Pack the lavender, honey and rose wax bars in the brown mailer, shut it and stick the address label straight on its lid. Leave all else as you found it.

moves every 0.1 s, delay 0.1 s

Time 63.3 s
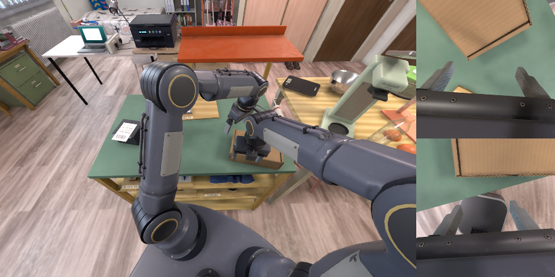C551 R539631325502599513599500485080e555532251 L532628366487599509425496434104e485543316

B455516568
B450517575
B449518577
B451517576
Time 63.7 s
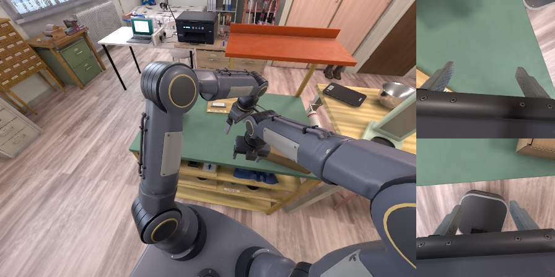C551 R539631325502599513599500485080e554532251 L532628366487599510425497434104e483543314

B454516571
B458514564
B464513555
B472511543
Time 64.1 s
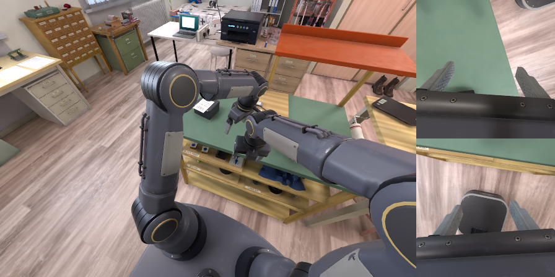C551 R539631325502599513599500484080e554532252 L533628366487599510425497434104e483543315

B481508530
B490504515
hold
hold
